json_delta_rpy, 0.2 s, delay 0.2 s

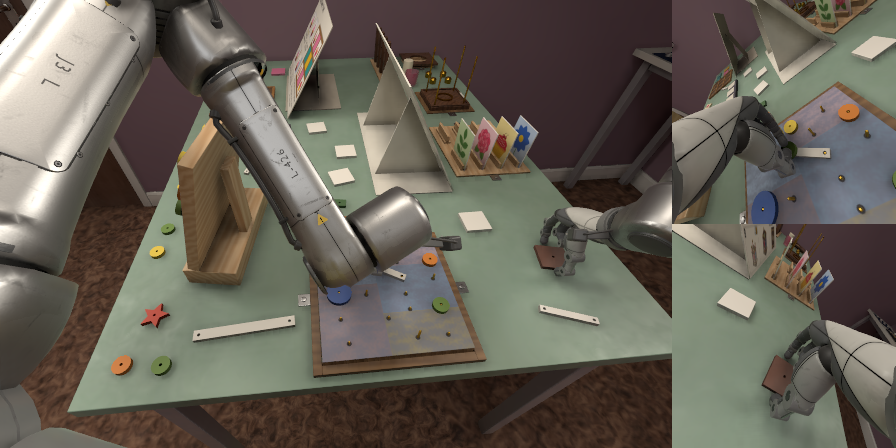R 614 -316 14, 0 0 -100, 100 7 0, 41, tips 13 11 130, 16 91 132, 7 47 80, -11 43 71. L 502 27 42, 0 0 -100, -95 -30 0, 0, tips 18 -40 122, 19 -61 124, 7 -47 80, -11 -43 71. Base. Head 12 46. Camera 134 15 515, 68 15 -72, 21 -98 0

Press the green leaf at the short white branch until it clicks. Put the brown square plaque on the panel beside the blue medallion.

{"right": {"position": {"x": 0.0, "y": 0.1, "z": -1.1}, "grip": 0.31, "thumb": {"thumb_x": 0.5, "thumb_y": 2.4, "thumb_z": -2.2}, "index": {"index_x": 0.0, "index_y": -2.4, "index_z": -2.8}}, "left": {"position": {"x": -0.1, "y": -0.2, "z": -8.2}, "thumb": {"thumb_x": 0.3, "thumb_y": -6.4, "thumb_z": -3.1}, "index": {"index_x": 1.2, "index_y": 4.4, "index_z": -3.7}, "middle": {"middle_x": 0.1, "middle_y": 0.1, "middle_z": -2.3}}}
